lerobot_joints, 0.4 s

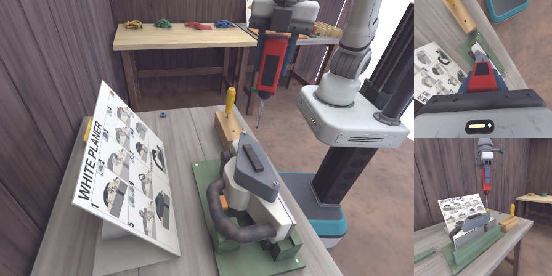R joints -43 24 75 0 81 -29, 477 387 364, 0 0 -100, -95 32 0, 42. Torso joints 519. Base. Camera 620 842 537, -3 -78 -63, -100 0 4
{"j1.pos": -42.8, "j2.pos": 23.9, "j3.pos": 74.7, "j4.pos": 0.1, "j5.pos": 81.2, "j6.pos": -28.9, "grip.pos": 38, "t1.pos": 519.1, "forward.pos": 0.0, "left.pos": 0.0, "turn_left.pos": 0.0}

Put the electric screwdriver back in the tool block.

{"j1.pos": -34.3, "j2.pos": 17.4, "j3.pos": 89.9, "j4.pos": 0.0, "j5.pos": 73.0, "j6.pos": -50.8, "grip.pos": 29, "t1.pos": 519.2, "forward.pos": 0.1, "left.pos": 0.0, "turn_left.pos": 0.0}
